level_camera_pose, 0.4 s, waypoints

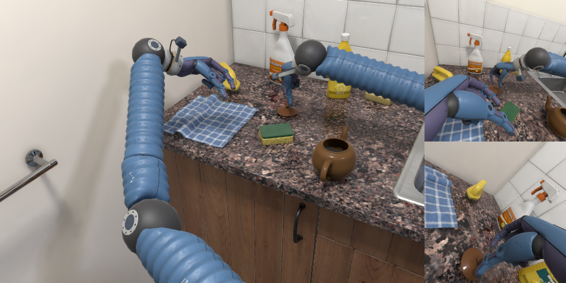R 203 636 1161, -3 98 17, -15 -18 97, 28, tips 16 9 144, 15 68 142, 6 35 80, -9 32 70. L 5 513 997, 70 60 -38, -45 -4 -89, 27, tips 16 -10 144, 15 -69 142, 6 -35 80, -9 -32 70. Camera 702, -4 57 82, 100 7 0
R551659540497598517485482597028t500500500i500500500m500500500r500500500 L501628499570560462455496411027t500500500i500500500m500500500r500500500

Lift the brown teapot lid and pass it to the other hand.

R551659540497598517486482597022t499505501i499499500m500499499r500500499 L504630506574551455448500414023t499498500m500501500
